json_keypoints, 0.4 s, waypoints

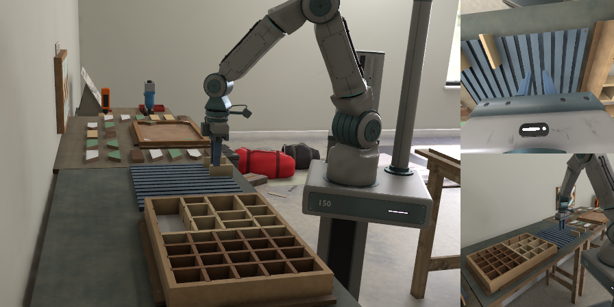R 155 -395 92, 0 0 -100, 89 46 0, 22. Base. Camera 1538 -55 502, -94 -20 -26, -22 97 5
{"arm": {"points": [155.2, -394.5, 211.9, 136.5, -404.3, 91.9, 173.8, -385.0, 91.9]}, "base": [0.0, 0.0, 0.000]}

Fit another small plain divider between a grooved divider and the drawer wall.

{"arm": {"points": [38.9, -402.7, 194.3, 19.8, -412.6, 74.4, 57.0, -393.3, 74.2]}, "base": [0.0, -0.1, 0.000]}
